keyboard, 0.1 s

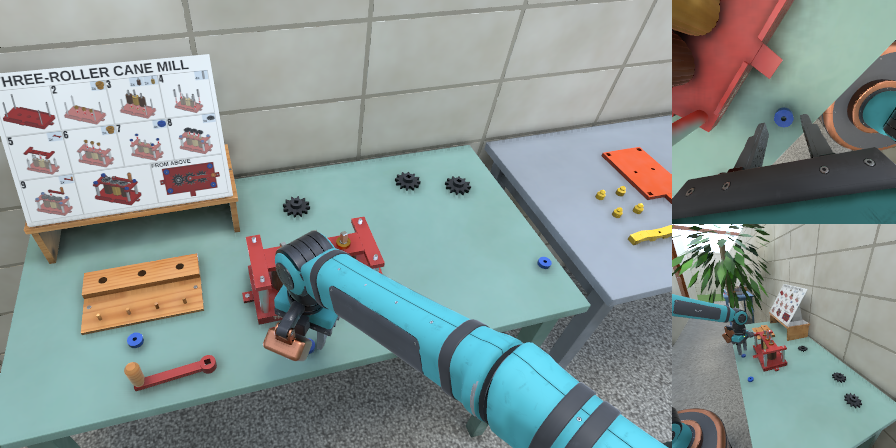R -25 823 492, 0 100 0, 92 0 -40, 46. Camera 869, 3 72 69, 100 -4 0

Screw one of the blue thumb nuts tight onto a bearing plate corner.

> f6
